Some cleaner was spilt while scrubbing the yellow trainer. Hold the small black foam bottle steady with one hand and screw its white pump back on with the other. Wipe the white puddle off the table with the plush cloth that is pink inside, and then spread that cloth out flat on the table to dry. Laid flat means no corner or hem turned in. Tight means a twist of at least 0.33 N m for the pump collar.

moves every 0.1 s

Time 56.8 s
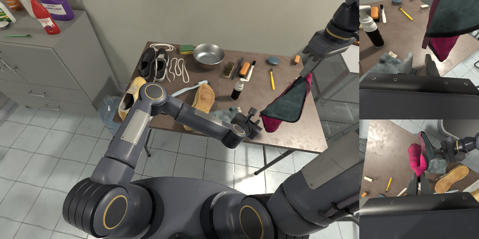C559 R600598348500600499407500462005e575536273 L585664348565547560568500427027e476614336

hold
hold
hold
hold
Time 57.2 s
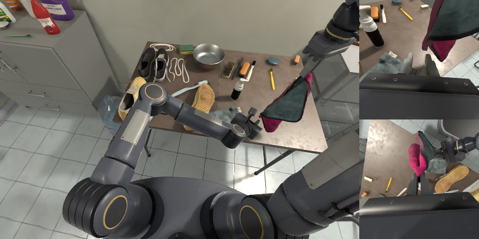C559 R600598348500600499407500462005e575536273 L585664348565547560568500427027e476614336

hold
hold
hold
hold
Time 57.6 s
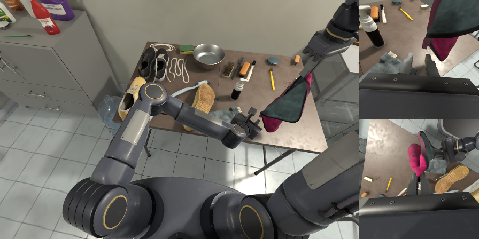C559 R600598348500600499407500462005e575536273 L585664348565547560568500427027e476614336

hold
hold
hold
hold
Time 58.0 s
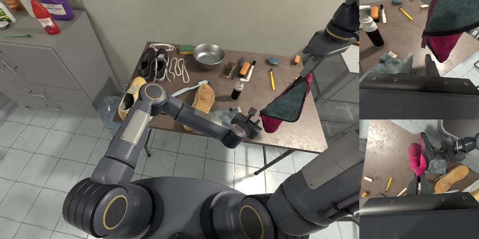C559 R600598348500600499407500462005e575536273 L585664348565547560568500427027e476614336

hold
L503499503
L508499506
L511498508
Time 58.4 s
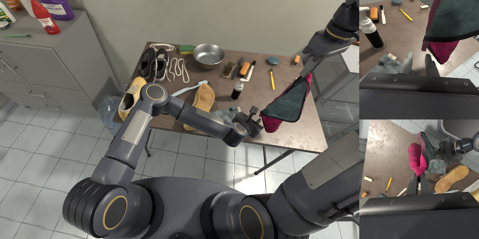C559 R600598348500600499407500462005e575536273 L586664349565547560568500427027e477614336

L511496508
L509494508
L507493507
L506492506
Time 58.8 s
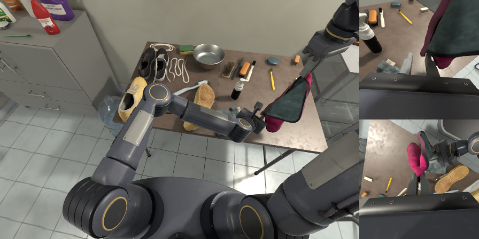C559 R600598348500600499407500462005e575536273 L591662353565547560568500427027e479613335

L505492505
L503495503
hold
L499499499
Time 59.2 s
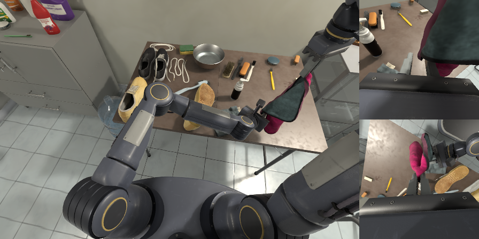C559 R600598348500600499407500462005e575536273 L592661354565547560568500427027e480612335

L499498499500499500496
hold
L499499499
hold
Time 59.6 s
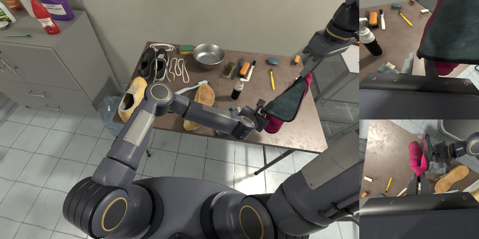C559 R600598348500600499407500462005e575536273 L592661354564547560569500427023e481612335

L499499499500500499496
L499499499
L499499499500500500496
hold
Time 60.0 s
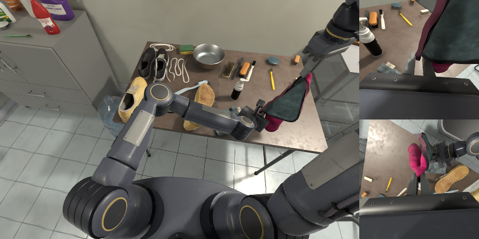C559 R600598348500600499407500462005e575536273 L592661354564547560569500427015e481612335

L499499499500500500496
hold
L499499499500500500497
hold
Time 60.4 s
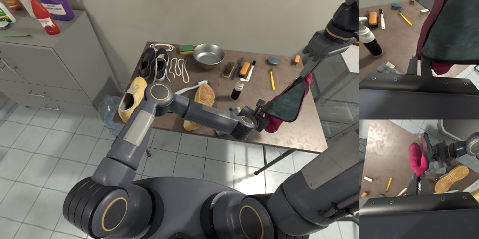C559 R600598348500600499407500462005e575536273 L592661354564547560569500427007e481612335

L499499499501500500497
hold
L499499499
hold
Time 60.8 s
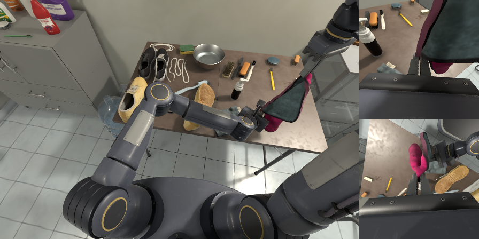C559 R600598348500600499407500462005e575536273 L592661354564547561569500427003e481612335

hold
hold
hold
hold
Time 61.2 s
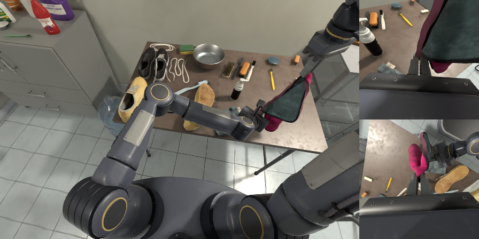C559 R600598348500600499407500462005e575536273 L592661354564547561569500427003e481612335

hold
hold
hold
hold
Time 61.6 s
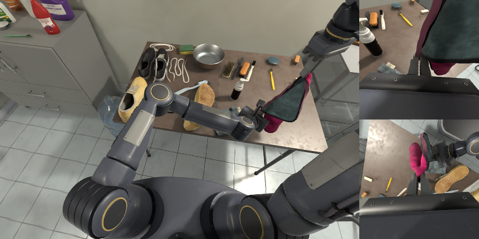C559 R600598348500600499407500462005e575536273 L592661354564547561569500427003e481612335

R503500500500497499500 L500498502501501501500
R507500503500492498500 L501497504502502502500
R513501506499487497500 L502495507503504503500
R516503507499483496500 L503494509504505503500
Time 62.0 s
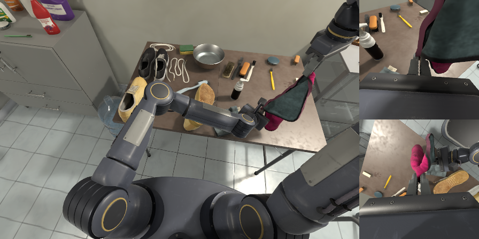C559 R603598349502600499412502453005e576537276 L593660356565547560566504425003e481611335

R519504508499481495500 L502493510505505504500
R520503508499480495500 L503494509506505504500
R520503508499480495500 L503493510506505504500
R520504508499480495500 L503494510505505504500
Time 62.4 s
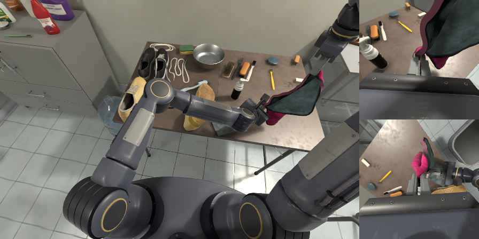C559 R612601353510600499431506428005e577539280 L595658361567546559560514421003e481607334

R521506508499480495500e509509510 L502493510505505504500
R521506509499480495500 L502493510505505504500
R522507508499480495500 L503493510506505504500
R522507509499480494500 L503494510506505504500
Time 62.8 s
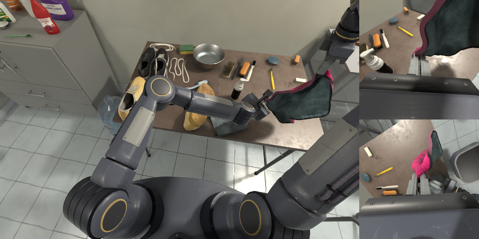C559 R622603357517599500453508412005e580542284 L596655365568546557553524419003e482603334

R522508508499480494500 L502494510505504504500
R521509509499480495500 L502493510505504504500
R522510508499480495500 L503493510505505504500
R522511508499480495500 L503494509505505504500
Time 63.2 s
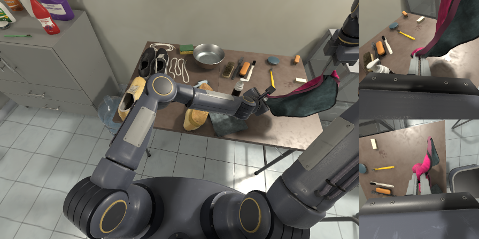C559 R631608361523597504481509402005e583545287 L598653370569546556546532417003e483600333

R521511508499480495500 L502494510505505504500
R520512509499480495500 L502493510506505504500
R520514509499480495500 L503493510506505504500
R519514509499480495500 L503494509505505504500
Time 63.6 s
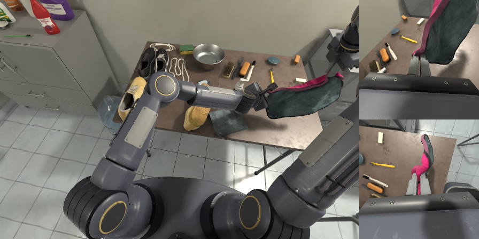C559 R640614365527596509509507401005e587549290 L599651374570545555538541417003e485597331

R518514508499480495500 L503494509505505504500
R517515509499480495500 L502493510505505504500
R516515509499480495500 L502493510505504504500
R515516510498480495500 L502493510505504504500
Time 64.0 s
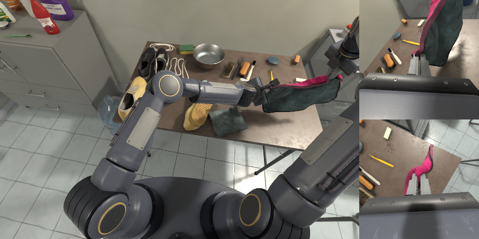C559 R648621369530594516536504407005e591553292 L601649379571546553531548418003e487594329

R514515509499480495500 L503494509505505505500
R514516509499480495500 L503494510506505505500
R512514509499481495500 L503494509506505504500
R512515510498480495500 L502493510505505504500
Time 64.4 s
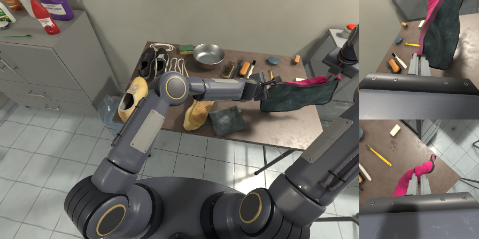C559 R653627373531593521557500418005e595557293 L602647382572546552522555420003e491592327

R511515510499480495500 L502493510505505504500
R510514510499480495500 L502492509506505504500
R509513510499480495500 L502494509506505504500
R508513510499480495500 L502494510505504504500
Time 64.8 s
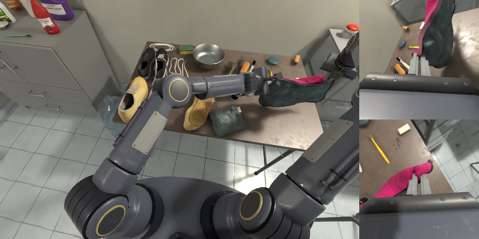C559 R658634378530591529580492440005e599563295 L604644388573547550513563423003e493593326

R509512510499480495500 L503494510505505504500
R508511510499480495500 L503494508506505504500
R508511510499480495500 L502493509506505504500
R506511510499481495500 L502493509506505504500
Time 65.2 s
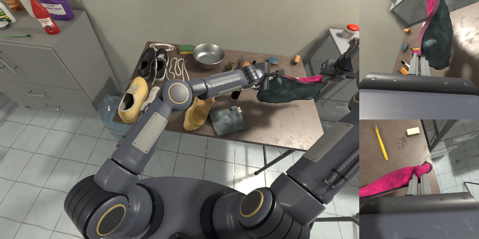C559 R662639382528590535591487462005e604569296 L606642391573547549505568427003e494600327

R505508508499484496500 L501495508505504503500
R503505505499488497500 L500496505504503502500
R501501502499493498500
R500499500500497499500
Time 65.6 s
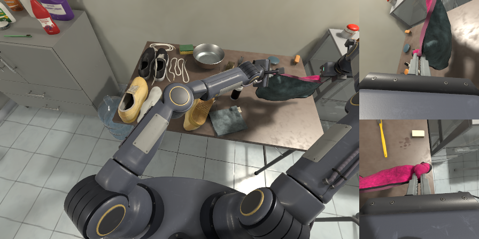C560 R664642384525589538596482478005e607574297 L606641394574547548500572430003e495604326

hold
hold
hold
hold
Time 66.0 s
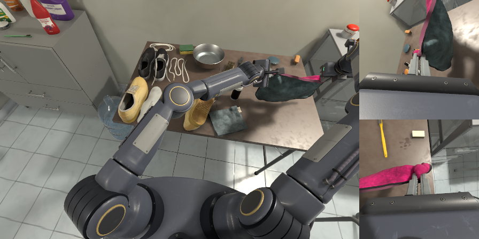C559 R664642385525589538596482479005e607575297 L606641394574547548500572430003e495604326

hold
L498498497
hold
hold
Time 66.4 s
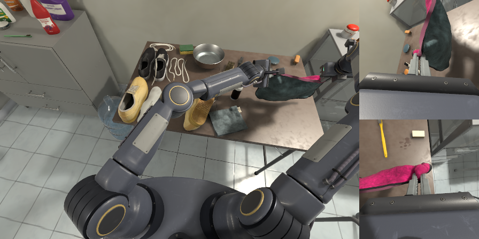C559 R664642385525589538596482479005e607575297 L606641394574547548500572430003e495604326

L498499499500500501500
hold
hold
hold
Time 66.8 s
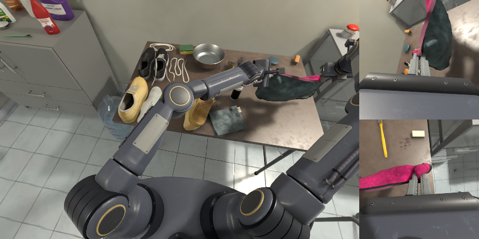C559 R664642385525589538596482479005e607575297 L606641394573548548499571430003e495604326

hold
hold
hold
hold
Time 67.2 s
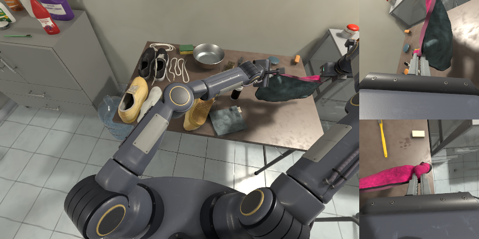C559 R664642385525589538596482479005e607574297 L606641394573548548499571430003e495604326

hold
hold
hold
hold
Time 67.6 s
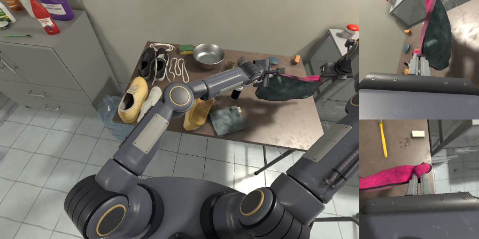C559 R664642385525589538596482479005e607574297 L606641394573548548499571430003e495604326

hold
hold
hold
hold
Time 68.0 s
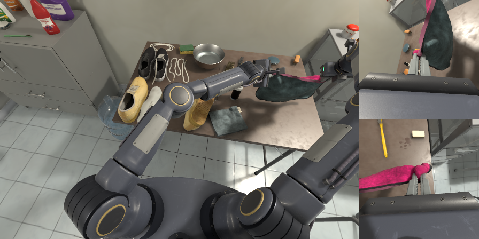C559 R664642385525589538596482479005e607574297 L606641394573548548499571430003e495604326

hold
hold
hold
hold
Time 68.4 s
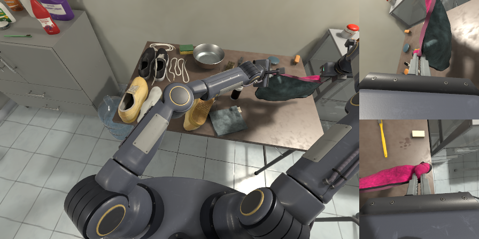C559 R664642385525589538596482479005e607574297 L606641394573548548499571430003e495604326

hold
hold
hold
hold
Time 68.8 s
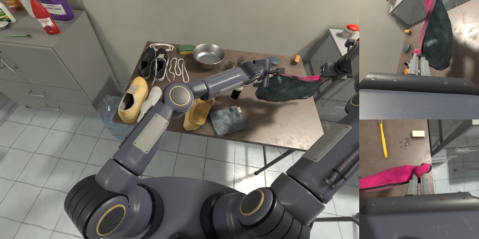C559 R664642385525589538596482479005e607574297 L606641394573548548499571430003e495604326

hold
hold
hold
hold
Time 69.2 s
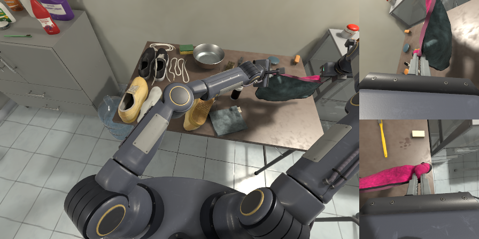C559 R664642385525589538596482479005e607574297 L606641394573548548499571430003e495604326

hold
hold
hold
hold
